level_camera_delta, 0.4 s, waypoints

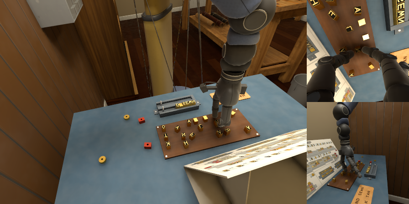R 199 476 405, 0 100 1, 17 -1 98, 72, tips 0 -22 177, 15 21 178, -15 125 156. Base. Camera 528, -7 68 73, 100 10 0

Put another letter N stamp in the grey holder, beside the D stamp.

R500513499499501500499t500499500i500501500m500501499 B500500500
